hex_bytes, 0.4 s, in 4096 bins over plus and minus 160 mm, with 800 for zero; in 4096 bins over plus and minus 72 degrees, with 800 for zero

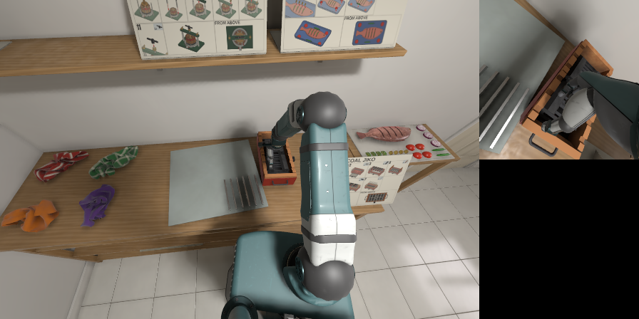R 160 784 533, 0 89 -45, 0 45 89, 44, tips 15 6 124, 15 87 125, 6 44 74. Base. Head 7 55. Camera 953, 0 82 57, 100 0 0

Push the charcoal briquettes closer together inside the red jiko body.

8098008017F87EF7E68A4800800800800800800800800800800800800800800
